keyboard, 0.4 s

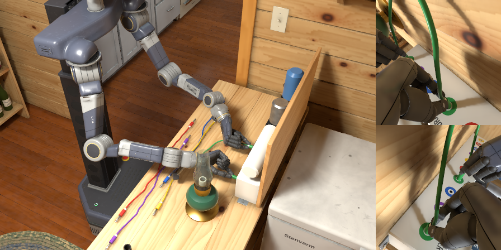R 152 1170 979, 83 29 -48, 45 17 88, 0, tips 16 38 124, 17 54 126, 7 44 69, -9 40 61, -21 40 55. L 234 1172 1135, 89 27 -36, 44 -35 83, 0, tips 16 -39 125, 17 -56 126, 7 -44 69, -10 -40 61, -21 -40 56. Base. Camera 1235, 0 68 73, 100 1 0

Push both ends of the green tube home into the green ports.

R> d9 r1 s4 middle 0 0 -5 ring 0 0 -2 little -1 1 -2 L> d10 r1 s5 middle 0 0 -5 ring 0 0 -3 little -1 -1 -3
